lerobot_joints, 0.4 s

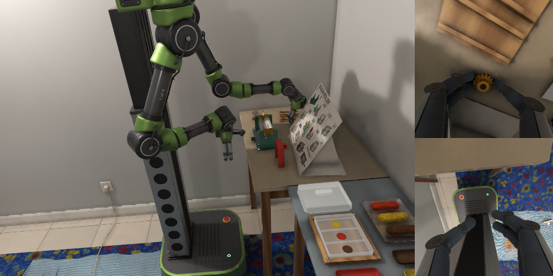R joints -33 -37 128 33 -72 118, 202 -79 874, -1 -4 -100, 0 -100 4, 28, tips 0 -24 146, 12 22 147, -12 22 147. L joints 4 13 74 -8 -47 -166, 610 273 817, 0 0 -100, 97 25 0, 34, tips 0 26 145, 12 -26 146, -12 -25 147. Torso joints 709. Base. Camera 205 -1260 1659, -6 86 -50, 99 0 -12
{"right_j1.pos": -32.8, "right_j2.pos": -37.1, "right_j3.pos": 128.1, "right_j4.pos": 33.2, "right_j5.pos": -71.6, "right_j6.pos": 117.9, "right_grip.pos": 23, "right_thumb_x.pos": 0.0, "right_thumb_y.pos": -23.5, "right_thumb_z.pos": 145.8, "right_index_x.pos": 11.5, "right_index_y.pos": 21.8, "right_index_z.pos": 146.8, "right_middle_x.pos": -11.5, "right_middle_y.pos": 22.3, "right_middle_z.pos": 146.9, "left_j1.pos": 4.4, "left_j2.pos": 13.2, "left_j3.pos": 73.6, "left_j4.pos": -8.5, "left_j5.pos": -47.3, "left_j6.pos": -166.4, "left_grip.pos": 27, "left_thumb_x.pos": 0.0, "left_thumb_y.pos": 26.1, "left_thumb_z.pos": 145.3, "left_index_x.pos": 11.5, "left_index_y.pos": -25.8, "left_index_z.pos": 146.5, "left_middle_x.pos": -11.5, "left_middle_y.pos": -25.0, "left_middle_z.pos": 146.6, "t1.pos": 709.0, "forward.pos": 0.0, "left.pos": 0.0, "turn_left.pos": 0.0}

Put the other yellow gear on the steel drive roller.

{"right_j1.pos": -32.8, "right_j2.pos": -37.0, "right_j3.pos": 128.2, "right_j4.pos": 33.2, "right_j5.pos": -71.6, "right_j6.pos": 118.0, "right_grip.pos": 23, "right_thumb_x.pos": 0.0, "right_thumb_y.pos": -23.3, "right_thumb_z.pos": 145.8, "right_index_x.pos": 11.5, "right_index_y.pos": 21.9, "right_index_z.pos": 146.8, "right_middle_x.pos": -11.5, "right_middle_y.pos": 22.4, "right_middle_z.pos": 146.8, "left_j1.pos": 4.5, "left_j2.pos": 13.1, "left_j3.pos": 73.3, "left_j4.pos": -8.5, "left_j5.pos": -46.9, "left_j6.pos": -166.3, "left_grip.pos": 18, "left_thumb_x.pos": 0.0, "left_thumb_y.pos": 21.2, "left_thumb_z.pos": 145.5, "left_index_x.pos": 11.5, "left_index_y.pos": -18.7, "left_index_z.pos": 146.5, "left_middle_x.pos": -11.5, "left_middle_y.pos": -20.7, "left_middle_z.pos": 146.6, "t1.pos": 709.0, "forward.pos": 0.0, "left.pos": 0.2, "turn_left.pos": 0.0}
